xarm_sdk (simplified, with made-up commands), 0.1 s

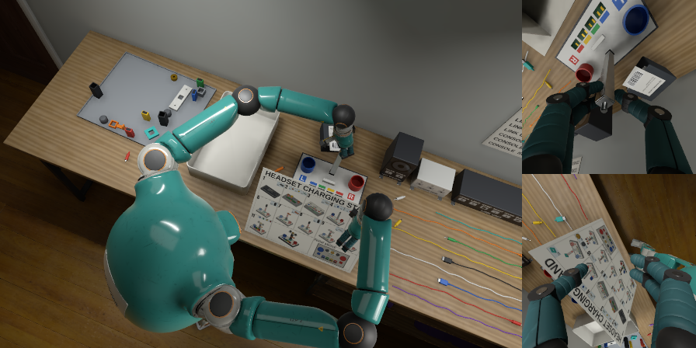R 476 -212 327, -2 -2 -100, -97 -25 2, 60, tips 0 -39 146, 12 38 147, -12 38 146. L 658 86 228, 22 -6 -97, 13 99 -3, 13, tips 0 15 145, 12 -16 146, -12 -15 146. Base. Camera 19 -350 1492, 24 34 -91, 88 -47 6
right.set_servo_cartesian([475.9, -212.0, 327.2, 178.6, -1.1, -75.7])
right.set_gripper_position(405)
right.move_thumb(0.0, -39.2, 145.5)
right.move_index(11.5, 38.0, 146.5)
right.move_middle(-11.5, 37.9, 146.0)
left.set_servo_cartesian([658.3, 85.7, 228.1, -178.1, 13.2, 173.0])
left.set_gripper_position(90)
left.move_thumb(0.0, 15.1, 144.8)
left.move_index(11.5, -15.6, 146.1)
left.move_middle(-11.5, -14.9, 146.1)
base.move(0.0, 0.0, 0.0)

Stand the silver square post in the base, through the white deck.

right.set_servo_cartesian([475.7, -212.3, 327.2, 178.7, -0.9, -75.7])
right.set_gripper_position(404)
right.move_thumb(0.0, -39.2, 145.6)
right.move_index(11.5, 38.4, 146.6)
left.set_servo_cartesian([658.6, 84.8, 226.3, -178.1, 13.2, 173.0])
left.set_gripper_position(1)
left.move_thumb(0.0, -4.6, 135.4)
left.move_index(11.5, 2.2, 138.2)
left.move_middle(-11.5, 0.3, 139.7)
base.move(0.1, 0.1, 0.0)
